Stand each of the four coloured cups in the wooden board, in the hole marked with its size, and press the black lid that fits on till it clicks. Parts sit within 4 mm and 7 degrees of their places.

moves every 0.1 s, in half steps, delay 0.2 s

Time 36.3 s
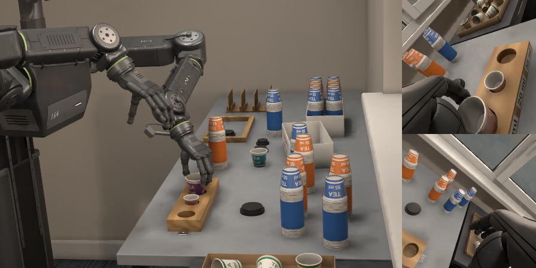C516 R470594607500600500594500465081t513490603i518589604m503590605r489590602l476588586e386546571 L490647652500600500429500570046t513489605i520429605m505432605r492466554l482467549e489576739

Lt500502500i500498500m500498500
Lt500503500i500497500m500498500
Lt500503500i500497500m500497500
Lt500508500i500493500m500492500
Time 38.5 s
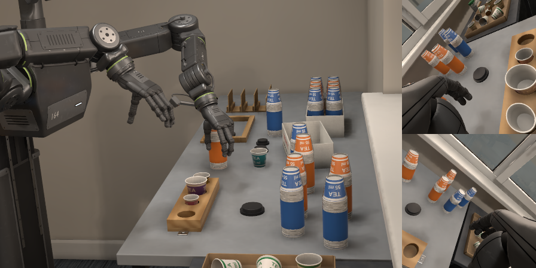C516 R470594608500600500594500465081t513490603i518589604m503590605r489590602l476588586e386546571 L507634676500600500441500581064t512499605i520423605m505422605r492466555l482467550e484567765

L576518614502518499500
L576518614502520499500
L575518613502520499500
L571518608499518498500
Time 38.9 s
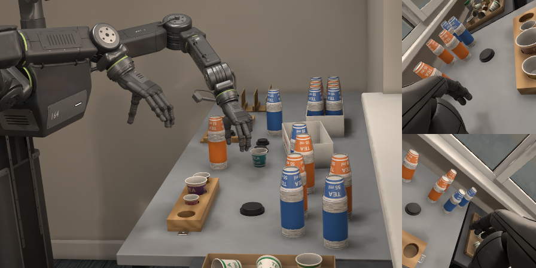C516 R470594608500600500594500465081t513490603i518589604m503590605r489590602l476588586e386546571 L520637695500600500450500586064t512499605i520423605m505422605r492466555l482467550e478568778

L560516595499516498500
L548512576499514498500
L529508549
hold
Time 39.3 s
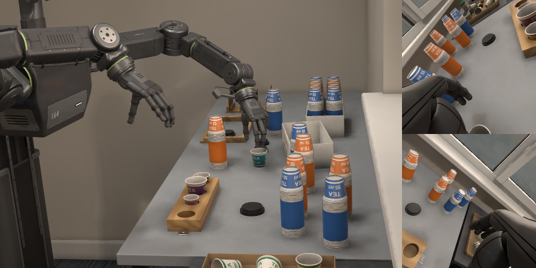C516 R470594608500600500594500465081t513490603i518589604m503590605r489590602l476588586e386546571 L532641713500600500459500591064t512499605i520423605m505422605r492466555l482467550e474573785

hold
hold
hold
hold
hold
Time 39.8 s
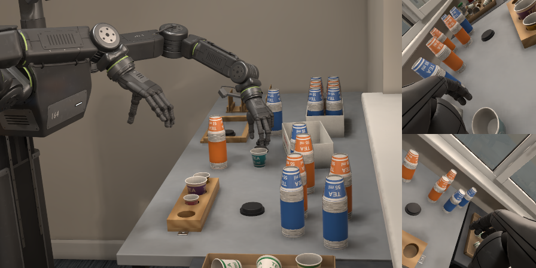C516 R470594608500600500594500465081t513490603i518589604m503590605r489590602l476588586e386546571 L535641717500600500461500592064t512499605i520423605m505422605r492466555l482467550e474576786

hold
L499498498
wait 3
L497510499
L497524499
L497536499e510506488
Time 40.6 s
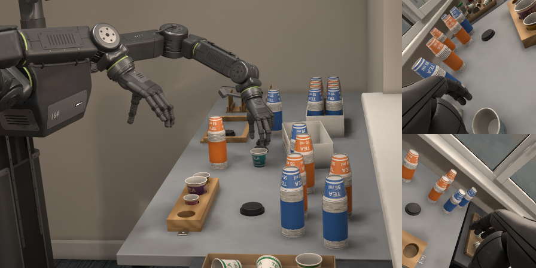C516 R470594608500600500594500465081t513490603i518589604m503590605r489590602l476588586e386546571 L535641717500600500461500592064t512499605i520423605m505422605r492466555l482467550e474576785

L497540499e511508485
L497538499e511512485
L498532501t500498500i500503500m500503500e508514488
L498522501t500492500i500509500m500508500e505510492
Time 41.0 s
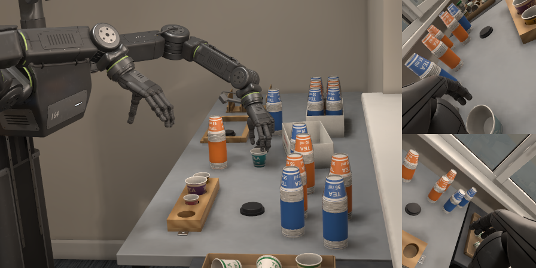C516 R470594608500600500594500465081t513490603i518589604m503590605r489590602l476588586e386546571 L535647717500600500461500592064t512499605i520423605m505422605r492466555l482467550e475577784

L498512501500500500500t500489500i500507500m500511500e504510494
Li500505500m500505500
L497502499t500497500i500504500m500505500
Lt500501500i500501500m500501500
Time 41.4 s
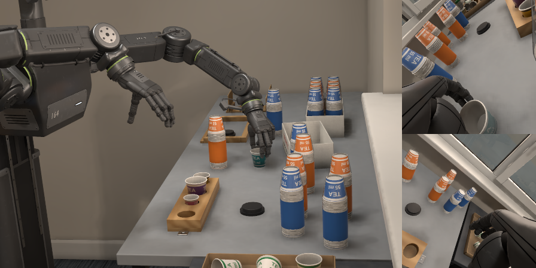C516 R470594608500600500594500465081t513490603i518589604m503590605r489590602l476588586e386545571 L535651717500600500461500592051t513493605i520430605m505429605r492466555l482467550e475578783

Lt500496499i500503500m500504499r500500499l500500499
Lt500499500m500501500r499500500l500500501
Lt500498500m500502500
Lt500496500i500503500m500503500r500500498l500500499
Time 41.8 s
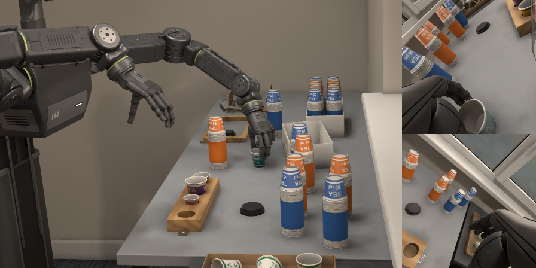C516 R470594608500600500594500465081t513490603i518589604m503590605r489590602l476588586e386546571 L535652717500600500461500592044t513489605i520432605m505433605r492466555l482467549e475579783

Li500502500
L497488499t500494500i500503500m500503500
L497472497t500496500i500502500r500500498l501500498
L488454481t500497500r500499498
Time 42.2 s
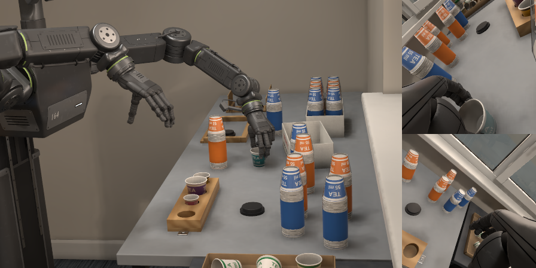C516 R470594608500600500594500465081t513490603i518589604m503590605r489590602l476588586e386546571 L535652717500600500461500592041t512488605i520434605m505435605r492466554l482467549e475579783

L476446460t500498500r500499499
L464444433t500499500i500501500m500501500
L453446411r500500501l500500501e517462472
L446450397e522458462
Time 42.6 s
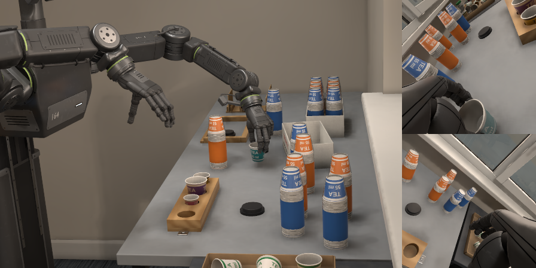C516 R470594608500600500594500465081t513490603i518589604m503590605r489590602l476588586e386546571 L534646714500600500461500592040t512488605i520435605m505435606r492466552l482467547e475576783

L441456390t501499500r500500502e529456446
L439464386l500500501
L439468384
L439476384
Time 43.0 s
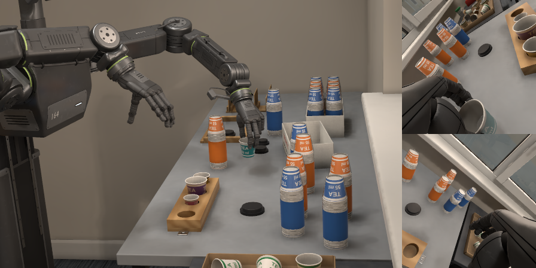C516 R470594608500600500594500465081t513490603i518589604m503590605r489590602l476588586e386546571 L525638698500600500461500592040t513488605i520435605m505435606r492466553l482467548e478569778

L438478382e529468412
L438482382
L438484382500500500500t499499500
L438484382
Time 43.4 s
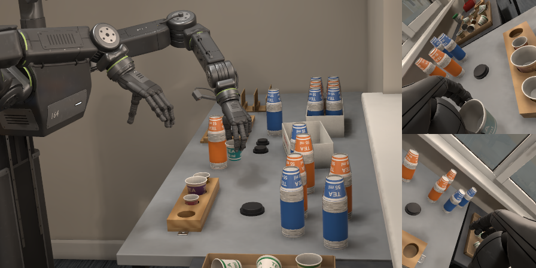C516 R470594608500600500594500465081t513490603i518589604m503590605r489590602l476588586e386545571 L516633678500600500461500592040t513488605i520435605m505435606r492466554l482467549e483564766

L438486382
L438490382e508492392
L438496382l500500501e502496388
L439504384e497502386
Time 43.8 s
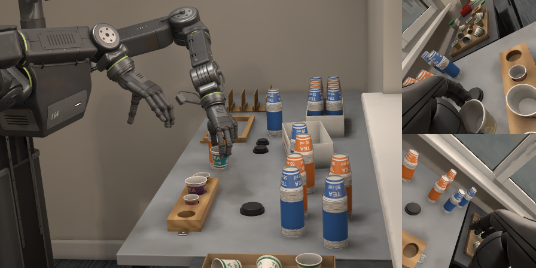C516 R470594608500600500594500465081t513490603i518589604m503590605r489590602l476588586e386546571 L505631658500600501461499592040t512488605i520435605m505435606r492466554l482467549e487560749

L437512385e491512388
L438522389e486524385
L440534392t501499500e481536388
L447542405e477540402
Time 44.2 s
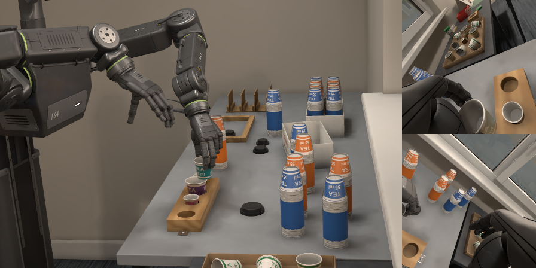C516 R470594607500600500594500465081t513490603i518589604m503590605r489590602l476588586e386546571 L495631638500600501461499592040t512488605i520435605m505435606r492466554l482467549e487560729

L458544424e478540419
L470536449
L484522476t500499500
hold
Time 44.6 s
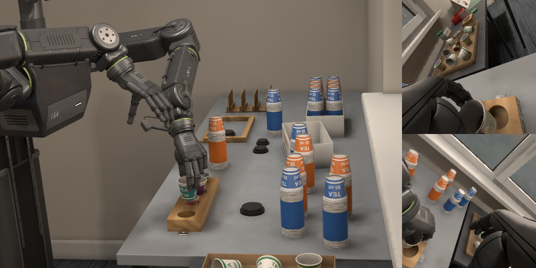C516 R469594607500600500594500465081t513490603i518589604m503590605r489590602l476588586e386546571 L486637620500600501461499592040t513488605i520435605m505435606r492466554l482467549e483566712

hold
hold
hold
hold
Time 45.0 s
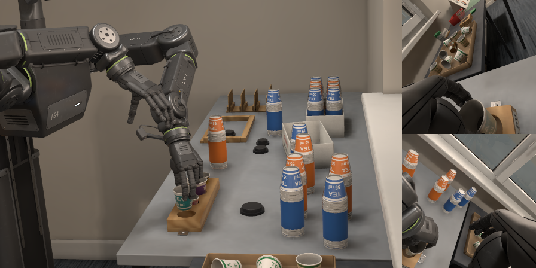C516 R470594607500600500594500465081t513490603i518589604m503590605r489590602l476588586e386546571 L484640617500600501461499592040t513488605i520435605m505435606r492466554l482467549e482568708

Lt499499500
L500498504
L500498506
hold
hold
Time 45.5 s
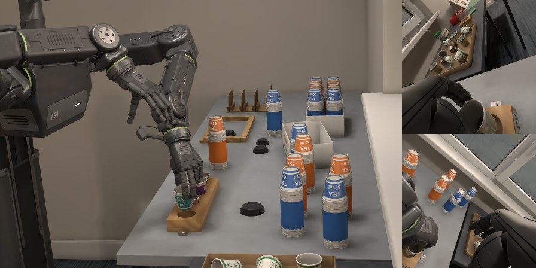C516 R470594607500600500594500465081t513490603i518589604m503590605r489590602l476588586e386546571 L484640617500600501461499592041t512488605i520435605m505435606r492466554l482467549e482568709

hold
L500510500
L500520500
L500530500497500499500
L501532502
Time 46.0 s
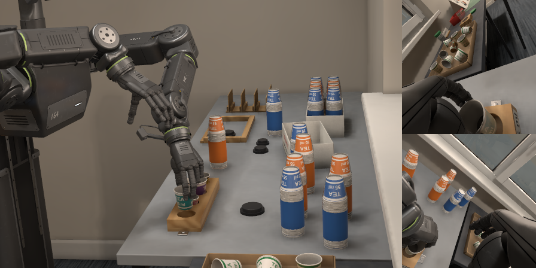C516 R470594607500600500594500465081t513490603i518589604m503590605r489590602l476588586e386546571 L485641617500600501461499592041t512488605i520435605m505435606r492466554l482467549e482568709

L499530503
L499526503500500500500
L499520503
L499514503
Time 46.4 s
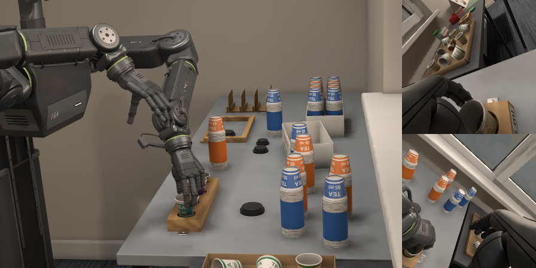C516 R470594607500600500594500465081t513490603i518589604m503590605r489590602l476588586e386546571 L485646617500600500461500592041t512488605i520435605m505435606r492466554l482467549e482572708

Lt500499500
L499502503t500501500i500499500m500499500
Lt500502500i500498500m500498500
Lt500503500i500497500m500497500
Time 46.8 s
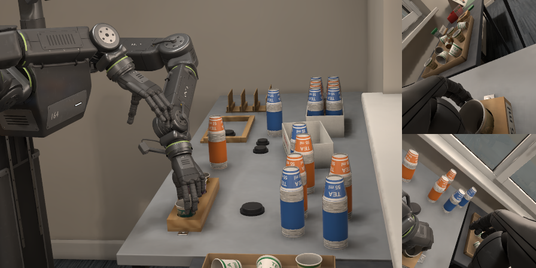C516 R470594607500600500594500465081t513490603i518589604m503590605r489590602l476588586e386546571 L485649617500600500461500592041t512488605i520435605m505435606r492466554l482467549e482574708

Lt500504500i500496500m500495500
Lt500508500i500492500m500491500r500500501
Lt500506500
hold
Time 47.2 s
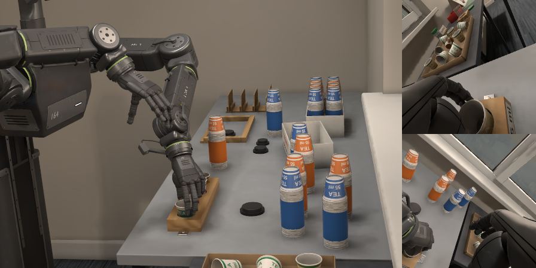C516 R470594607500600500594500465081t513490603i518589604m503590605r489590602l476588586e386546571 L485649617500600500461500592046t512491605i520432605m505432606r492466554l482467549e482575708

Lr500501501
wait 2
L499474503
L501452504t500503500i500496500m500497500e500464506
L514436508
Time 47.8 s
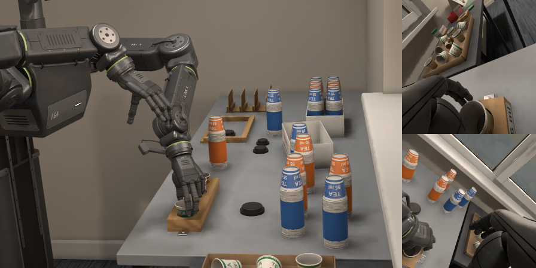C516 R470594607500600500594500465081t513490603i518589604m503590605r489590602l476588586e386546571 L485649617500600500461500592059t512497605i520425605m505425606r492467556l482467550e482575708

L532436516
L565452529
L592476540t501499500i500502500m500502500
L612504547t501497500i500503500m500503500
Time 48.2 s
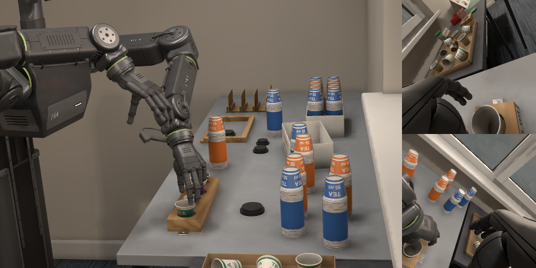C516 R469594607500600500594500465081t513490603i518589604m503590605r489590602l476588586e386546571 L487641618500600500461500592065t512500605i520422605m505422606r492467556l482467550e482568710

L617526549i500503500
L615540550i500501500
L610546548500500500500t500497500i500502500m500502499r500500499
L596544543t500499500i500501500m500500499
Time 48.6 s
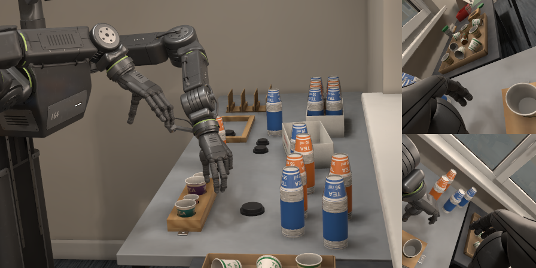C516 R470594607500600500594500465081t513490603i518589604m503590605r489590602l476588586e386546571 L504639624500600500462500592060t513497605i520424605m505424606r492467556l482467550e485571717

L576538535t500502500i500498500m500498500
L546524525t500504500i500496500m500496500r500500501e497528499
L522512513
Lm500498500
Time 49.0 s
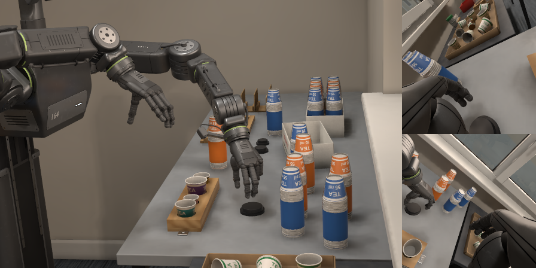C516 R470594607500600500594500465081t513490603i518589604m503590605r489590602l476588586e385546571 L521647631499600500462500592059t513496605i520425605m505425605r492467555l482467550e486581719

hold
hold
hold
hold
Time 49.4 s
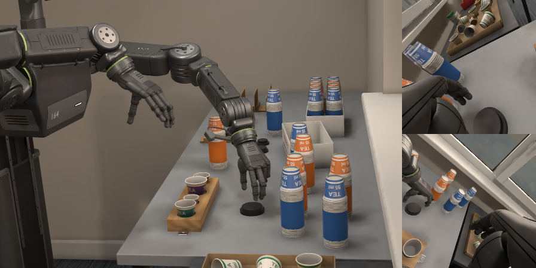C516 R469594607500600500594500465081t513490603i518589604m503590605r489590602l476588586e385546571 L524649633500600500462500592065t513500605i520422605m505422605r492467556l482467550e486582719

L496496501
hold
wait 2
L499510503
L499522503
